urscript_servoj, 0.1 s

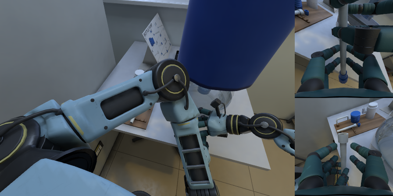R joints 80 35 -97 101 -56 33 -136, 432 75 873, -7 84 -54, 99 0 -13, 30, tips 19 -23 131, 19 23 131, -19 23 131, -19 -23 131. L joints 94 -14 -132 107 -132 109 93, 421 36 808, 84 39 -38, 53 -74 42, 8, tips 19 10 129, 19 -13 131, -19 -13 131, -19 11 130. Torso joints 614. Base. Head 35 48. Camera 118 44 1313, 55 38 -74, 57 -82 0
servoj([1.3993, 0.6190, -1.6985, 1.7695, -0.9816, 0.5805, -2.3733]) # right
rq_move(187) # right
set_thumb([0.019, -0.023, 0.131]) # right
set_index([0.019, 0.023, 0.131]) # right
set_middle([-0.019, 0.023, 0.131]) # right
set_ring([-0.019, -0.023, 0.131]) # right
servoj([1.6439, -0.2375, -2.3110, 1.8725, -2.2987, 1.8987, 1.6171]) # left
rq_move(238) # left
set_thumb([0.019, 0.010, 0.129]) # left
set_index([0.019, -0.013, 0.131]) # left
set_middle([-0.019, -0.013, 0.131]) # left
set_ring([-0.019, 0.011, 0.130]) # left
set_torso([0.614])
set_base([0.000, 0.000, 0.0000])
set_head([0.6106, 0.8369])

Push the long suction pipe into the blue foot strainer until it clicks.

servoj([1.3940, 0.6217, -1.6982, 1.7752, -0.9857, 0.5704, -2.3792]) # right
rq_move(200) # right
set_thumb([0.019, -0.019, 0.131]) # right
set_index([0.019, 0.018, 0.131]) # right
set_middle([-0.019, 0.018, 0.131]) # right
set_ring([-0.019, -0.018, 0.131]) # right
rq_move(255) # left
set_thumb([0.019, -0.018, 0.111]) # left
set_index([0.019, 0.030, 0.096]) # left
set_middle([-0.019, 0.030, 0.096]) # left
set_ring([-0.019, -0.030, 0.096]) # left
set_base([0.000, 0.000, -0.0002])
